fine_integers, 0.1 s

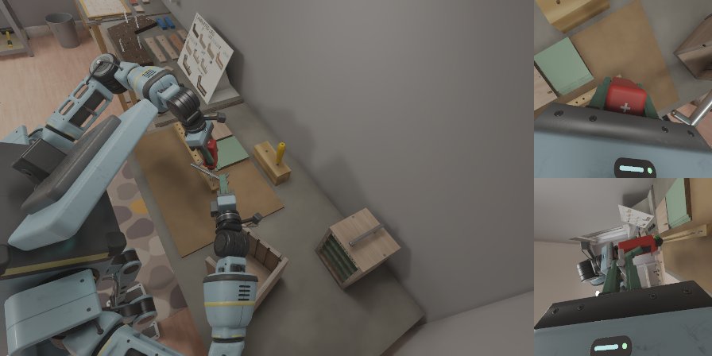R 517 -80 273, 34 94 -2, 0 -2 -100, 11. L 548 63 233, 27 -22 -94, -65 -76 -1, 42. Base. Camera 311 -527 944, 39 47 -79, 85 -52 11
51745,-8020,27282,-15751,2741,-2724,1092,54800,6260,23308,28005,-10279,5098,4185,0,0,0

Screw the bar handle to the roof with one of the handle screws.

50485,-11865,29139,-15714,2727,-2704,0,54763,6348,23259,28005,-10277,5095,3201,10,5,-1
